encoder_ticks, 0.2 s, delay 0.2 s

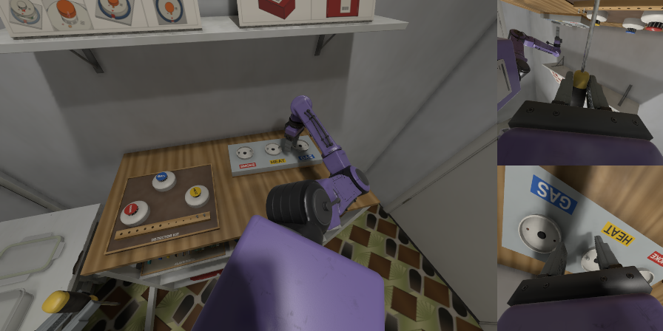R joints 134 133 73 94 -68 -137 25, 182 -702 98, 0 -1 -100, 21 98 -1, 54. L joints 79 73 76 122 14 -47 -103, 396 81 194, 0 -100 -6, 100 0 0, 28. Torso joints 804. Base. Head -62 49. Camera 86 -69 647, 30 -58 -76, -89 -46 0
3573,3566,2875,3122,1279,491,2331,54,2949,2884,2913,3433,2207,1510,877,28,804,0,0,2048,1337,2606

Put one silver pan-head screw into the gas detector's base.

3477,3579,2824,3360,1340,552,2629,26,2951,2885,2913,3434,2207,1510,879,0,803,0,0,2048,1337,2606
